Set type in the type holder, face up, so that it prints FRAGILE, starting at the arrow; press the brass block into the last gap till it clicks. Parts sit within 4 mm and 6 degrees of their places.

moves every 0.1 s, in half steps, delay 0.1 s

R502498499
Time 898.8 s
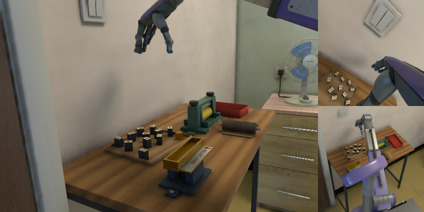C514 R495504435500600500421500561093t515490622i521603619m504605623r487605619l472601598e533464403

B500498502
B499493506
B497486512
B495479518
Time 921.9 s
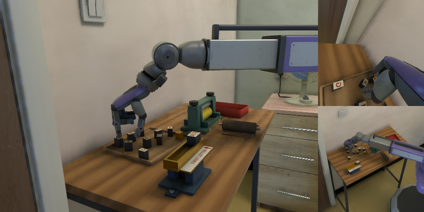C514 R476559415501600500400501499016t515523622i515571623m506536587r491532578l481533570e528509422

hold
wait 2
R500516500t500501500i500494499
R500530500499500503500t500505500i500491499
R500530500t500508500i500494499
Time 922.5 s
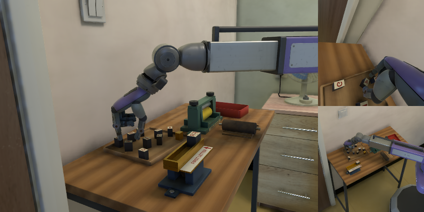C514 R475561414500600500400500499013t515524622i515568623m506536587r491532578l481533570e528510421

Rt500510500i500498500
R501502502t500504500i500499500
Rt500499500i500501500l501500500
Rt501502498i501495499m500499498r500499498l501500499
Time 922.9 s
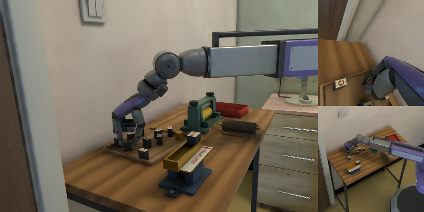C514 R475564414499600500400499499005t515531622i515565623m506536587r491532578l481533570e528514421

R502498499t501508497i501491498m500498496r500499496l501499496
R502486499t501510497i501490498m500498496l502499496
R504468499500502500500m500498496r500499496l502499496
R510438494501504497500m500498496r500499496l502500496
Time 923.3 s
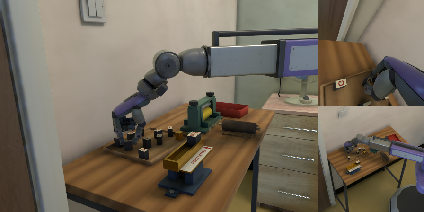C514 R475563414499600500400499500003t515531621i516563622m507535583r492531575l483532566e528514421

R519416484501508497500t501509497i502490498m500499496r500499496l501499496
R540414465500516494500t501510497m500499496r500499496l501499496
R557428448499524492500m500499496r500499496l500499496
R573446433498530490500i501490498m500499496r500499496
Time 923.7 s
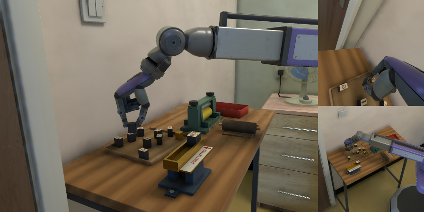C514 R482547408503600499401503510002t515532621i516563622m507533577r492529570l484530560e533499414

R579462428498534490500m500499496r500499496l500500498
R582476425498536488500m500499496r500499496l500501498
R582486425498534488500
R579496428496534489500m500500497r500500497
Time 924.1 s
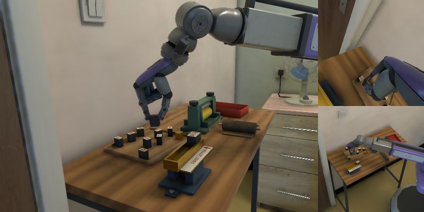C514 R496541395508600497405509530001t515531621i516563622m507532573r492528567l483531558e542493402

R575502432496532489500
R563512446496526491500
R546520458497520493500m500501499r500501498
R527524476
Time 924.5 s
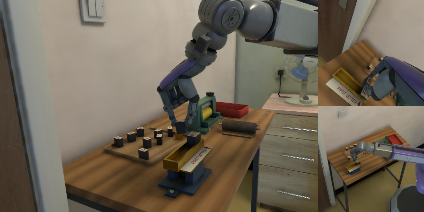C514 R510542383513599493413515547001t515531621i516563622m507532571r492528565l483531557e551492388

R513520489
R504512499499502498500
hold
hold
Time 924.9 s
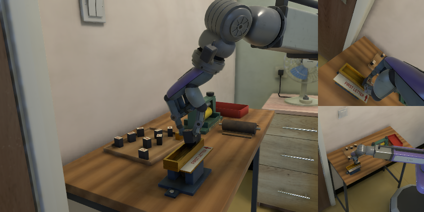C514 R512546381514599492415517551002t515531621i516563622m507533570r492529565l483531557e553496385

hold
R501500504501500504500
R501502504502502506500
R503506503
R501506502
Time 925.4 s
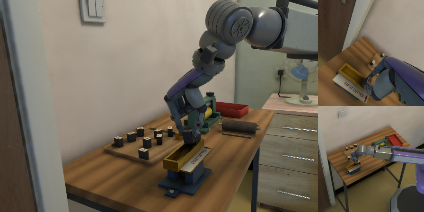C514 R512546381513599492415515551002t515531621i516563622m507533570r492529565l483531557e554496385

R500504504501500502500
R500502504501500504500
R503504503503500507500
R504506500507500512500
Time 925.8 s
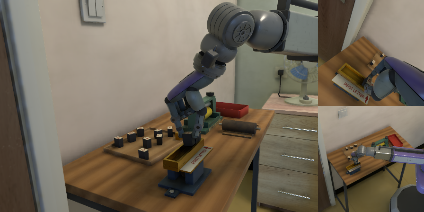C514 R512548381511599493415513552002t515531621i516563622m507533570r492529565l483531557e554498385

R506508500508500516500
R508508499510500515500
R508508499508500514500
R506506500506500510500
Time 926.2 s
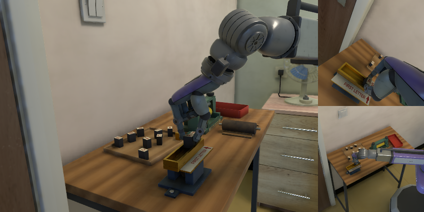C514 R513549381502600498415503552002t515531621i516562622m507533570r492529565l483531557e559501383

hold
hold
hold
Rt501506498i501496499
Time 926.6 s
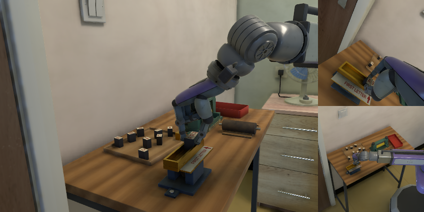C514 R513550381498600501415497552002t515531621i516562622m507533570r492529565l483531557e562503382

Rt501500500i500501500r500500501
Rt500499500r500500501
Rt500499500r500500499
Rt500499500i499500500r500500499
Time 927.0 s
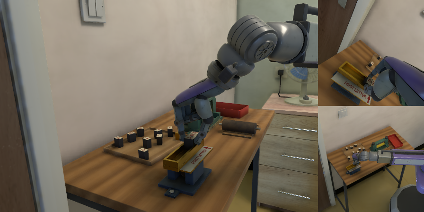C514 R513550381498600501415498552004t516530622i516564622m507533570r492529566l483531557e562503382

R501496502t500499500i500501500
R498484505t500495500i500505501m500500501r499500500
R491470510t500493500i500508500m500502505r499501506l499501504
R467462526500506500500i499506500m500501510r499501507l499500506
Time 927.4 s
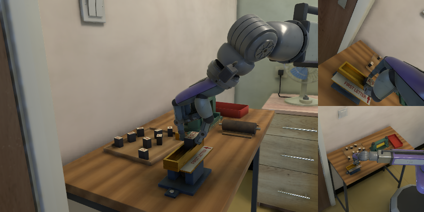C514 R513549381498600501415498552007t515528622i516566623m507533570r492529565l483531557e562502382

R439466543499510498500t500498500m500500509r500501504l500500510
R414482561499514498500m500502509r500502507l500501507
R406502569499514498500m499502507r500500505
R409528565499514498500m500501503r500501503l500501502
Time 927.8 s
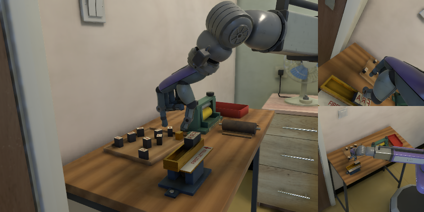C514 R500544390499600501418499558015t515523622i515572623m507535583r492531575l482532566e546497388

R425550555499512498500m500501503r500501502l500500504
R450562537500508500500
R476562520l500500502
R494548507501502502500
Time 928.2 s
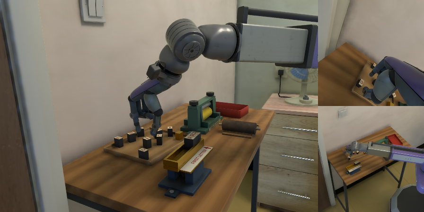C514 R488552399501600500423501563016t515523622i515572623m507536586r492531578l482532570e535503392

R501530504
R501512502
Rl500500501
hold
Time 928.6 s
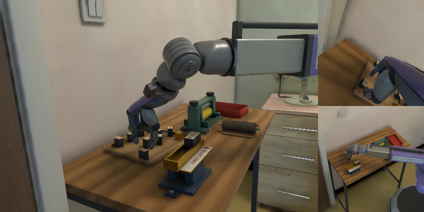C514 R487559400500600500423500564016t515523622i515572623m507536587r492532578l482532570e534510393

hold
R502516499498500501500t500503500i500499500
R502530499t500506500i500496500
R500530500t500509501i501493500
Rt500509500i501491499
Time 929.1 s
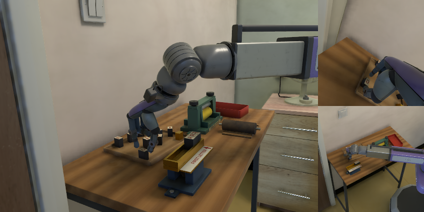C514 R487562399500600500423500564013t515526622i515570623m507536587r492532578l482532570e534512393

R501502502t500502499i500498500
Rt500506497i500494499m500499497r500499497l501500498
Rt501511496i501490498m500498496r500499496l502499496
R503496501t501510497i502489498m500498496r500499496
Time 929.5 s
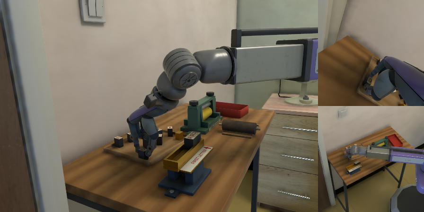C514 R486564399500600500423500564004t515531621i515565623m507536586r492531578l482532570e534514393

R503482501m500498496r500499496l502499496
R502462499t501510497i502489498m500498496r500499496l502499496
R508430493497498499500t501511497i501488497m500499496r500499496l501499496
R521406483497496497500t501512497m500499496r500499496l501499496
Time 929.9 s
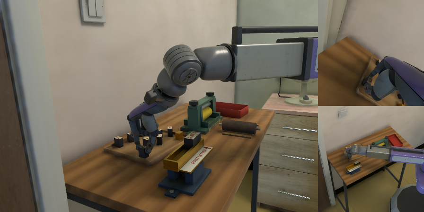C514 R487561399500600500423500564001t515532621i516564622m507533581r492530573l484530564e534511393

R545404461495492493500m500499496r500499496
R567420440493488488500m500499496r500499496l501500498
R581450426490484487500m500499496r500499496
R582476425490482485500
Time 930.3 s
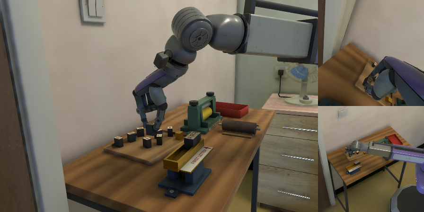C514 R494544392504600497420505560001t515532622i516564622m507532576r492529569l484529560e540496389

R572500438490486487500m500500497r500500496l500501499
R555516453494490490500
R532524472495494493500
R515524488m500501498r499500497l500501499
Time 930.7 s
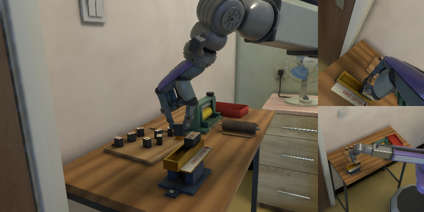C514 R509543379513599492416515552001t515532622i516564622m507532572r492528566l483530558e550493383

R504514499
hold
hold
R501502502
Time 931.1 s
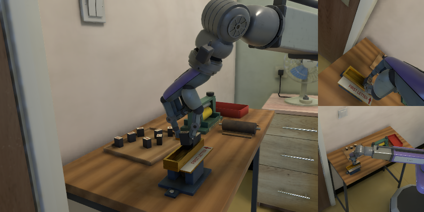C514 R510546377514599491415517551001t515532622i516564622m507533570r492529564l483531556e551495382

R501506502500502500500
R501508502
R501506502
R501504502
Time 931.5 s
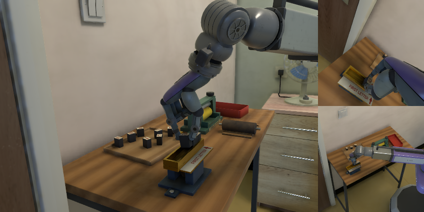C514 R510547377514599491416517551001t515532622i516564622m507533570r492529564l483531556e551497382

R500502504501500502500
R501502504505500507500
R504504500507500512500
R508508499510500515500
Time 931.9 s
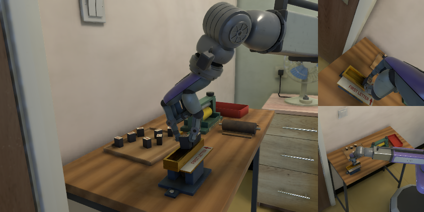C514 R510548378512599493415514552001t515532622i516563622m507533570r492529564l483531556e551498382

R509510501508500516500
R507510502508500514500
R504506500506500510500
R503502501
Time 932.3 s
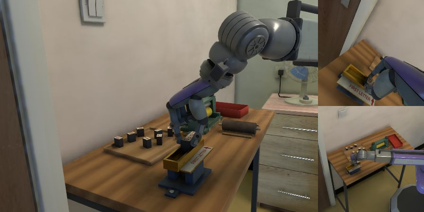C514 R511550378502600499415502552001t515532622i516563622m507533570r492529564l483531556e557502379

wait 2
Rt501506498i501495499r500500499
R501498502t499500500i500501500r500500499
Rt500499500r499500500
Rt500499500r499500500
Rt500499500i500501500r500500499
R501496502t500499500r501500500
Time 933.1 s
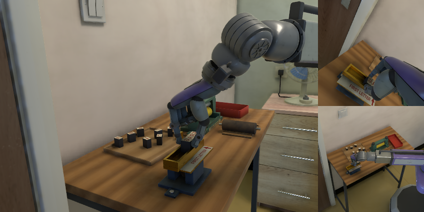C514 R511550378501600500415501552004t515530622i516565622m507533570r491529565l483531556e558502379

R500484504t500495500i500505500m500500501l500500501
R496468512501502502500t500493500i499507501m500502505r500500503l500500502
R481458540501510502500m500501510r499502509l500500507
R463458570500516500500m500500509l500501510
